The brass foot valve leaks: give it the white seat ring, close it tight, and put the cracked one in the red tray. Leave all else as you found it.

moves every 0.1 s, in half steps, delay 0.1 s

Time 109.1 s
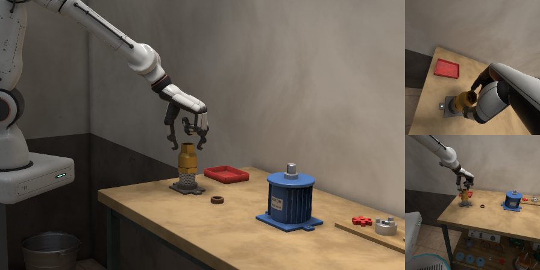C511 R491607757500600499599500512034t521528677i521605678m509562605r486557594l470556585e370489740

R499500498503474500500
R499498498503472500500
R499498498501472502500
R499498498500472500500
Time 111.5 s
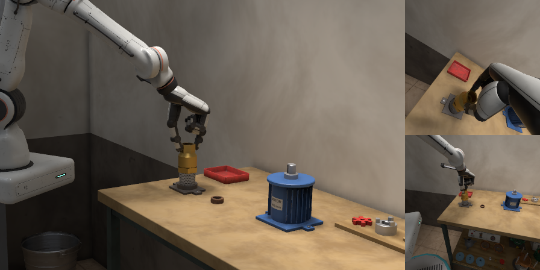C511 R491607757499600501590500543019t521538676i521594678m509562592r486558582l469558574e376490738

R497496500499526498500m500501497r499502498l500501498
R496496498499526498500
R496496501499528498500
R496496501499528498500m500501500r500502499
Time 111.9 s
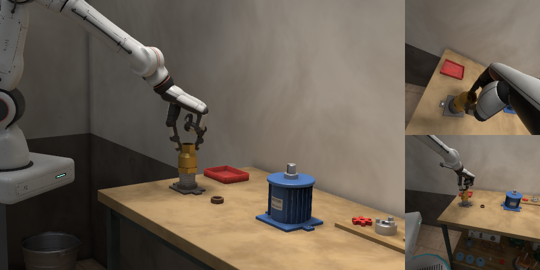C511 R491607757499600501597500523019t521538676i521594678m509563589r486560580l469559572e372489739

R497496500499526498500
R496496501499526498500
R496496501500526500500
R496496501500526500500
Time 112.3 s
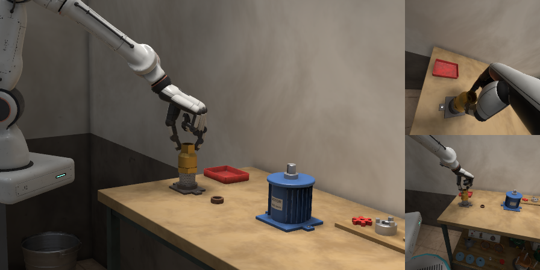C511 R491607757500600500600500504019t520538676i521594678m509564589r486561579l469559572e370489740

R496496501500528500500
R496496501499528498500
R496496501497526500500
R496496501498526501500
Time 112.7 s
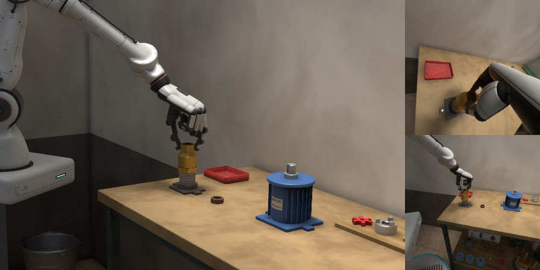C511 R491607757500600501599500486019t520539676i521594678m509564589r486561579l469559572e370489741

R497496502500538500500
R497496502500556500500
R497496502499568498500
R497496502499578498500
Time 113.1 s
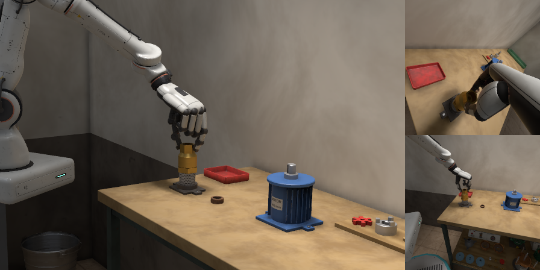C511 R491607757500600500588501452019t520539676i521595678m509564589r486561579l469559572e373489744

R498496501500590500500
R498496501500596500500
R498496501498598501500
R498496501500600503500
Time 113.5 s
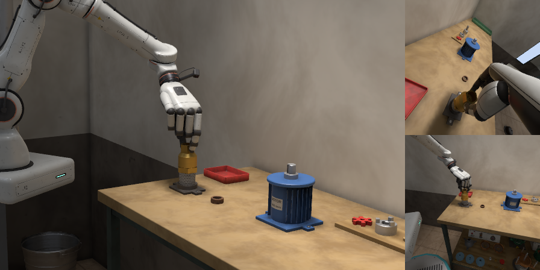C511 R491607757501600500538500407019t521539676i521594678m509564589r486561579l469559572e385494750

R500498503500600503500
R498498501501586502500
R497498502501562502500
R497498502501546502500
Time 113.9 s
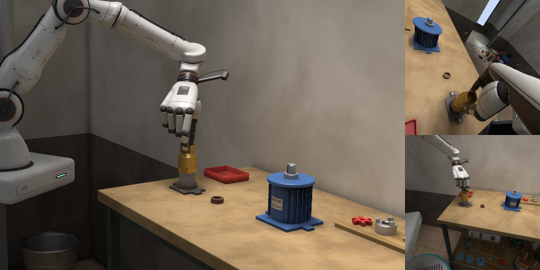C511 R491607757501600500477500403019t520539676i521594678m509564589r486561579l469559572e403504757

R497498502500542500500
R497498502500544500500
R496498501501544502500t507519495
R496498501503544500500
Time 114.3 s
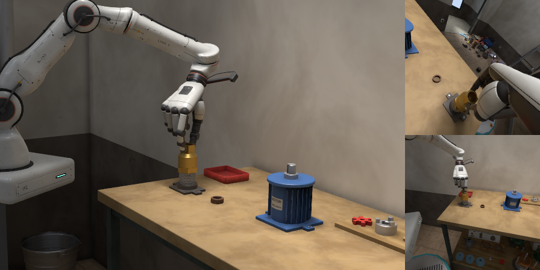C511 R491607757501600499447499415019t517539676i522594678m509564589r486561579l469559572e411510757

R495498503503546500500
R495498503503544500500
R495498503503544500500t512520496i502478494
R496498505502540499500t515520496
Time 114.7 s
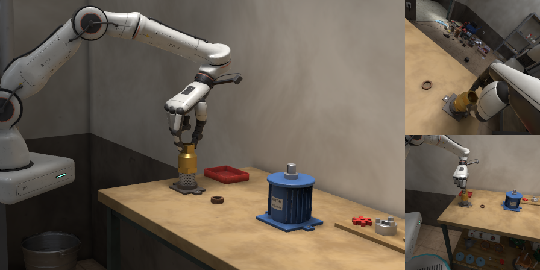C511 R491607756500600499421500438019t512538675i523594678m509564589r486561579l469559572e417515756

R496498505502528499500t517521496
R497498500500492500500t520521495
hold
Rt521522495
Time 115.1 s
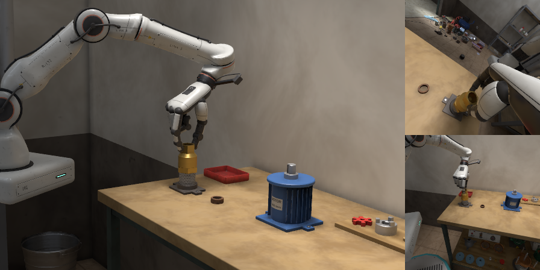C511 R491607756500600499417499444020t511538675i524593678m509564589r486561579l469559572e419517755

hold
hold
R497498500503504500500t512514498i500487497
R497496500t502502500i500498500
Rt500499500i500501500
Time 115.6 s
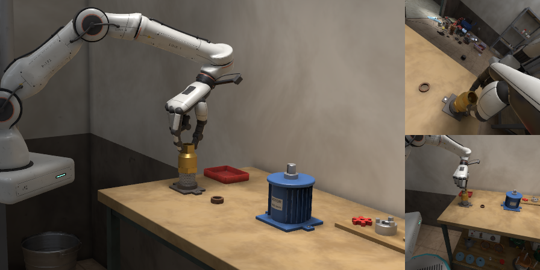C511 R491607756500600500419500442021t513537676i524594678m509564589r486561579l469559572e418516755

R497494500t500499500i500501500
R497480500t501498500i500501500
R499464498t501498500i500502500
R503456490502496499500t503493500i499507499m500499505r500498503l501498503
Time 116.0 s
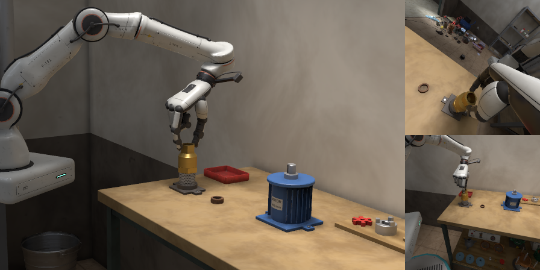C511 R491604756500600500418500443025t512535676i524597679m509564589r486561579l469559572e418516755

R509464481500488500500t505494500i498508499m500499508r500499505l500498504
R518484467500482500500t506496501i498505500m500500508r500497510l501497508
R528508456500480500500t505501500i499500500m500500508l500499506
R535534446500480500500t503502500m500499507r499501505l501499503
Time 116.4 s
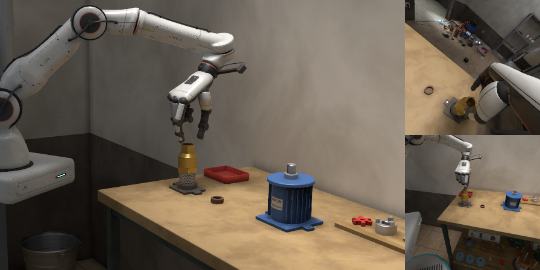C511 R495599752500600501424501435034t518528676i522604678m509563598r486558588l469556579e417515754

R542550441499478498500t502502500m500499506r500500503l501500502
R542558438499478498500m500500503r500500503l501500502
R542562438499478498500m500500502r500498503l500500502
R540564439499478498500r500499502l500500503
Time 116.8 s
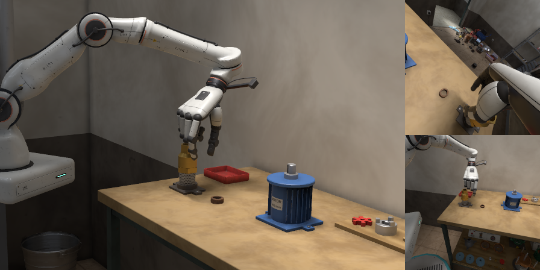C511 R504610739499600501435500424031t521531676i522603678m509562605r486558592l470556582e422520751

R540564442498476497500
R536562447499478496500
R529560458499480496500
R517550476499486496500
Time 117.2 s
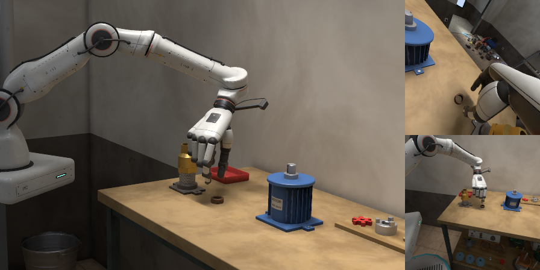C511 R513625727499600501448500414031t521531676i522603678m509562605r486557594l469556584e428526747

R506538488
R500518497
R497506500499500498500
R497498500
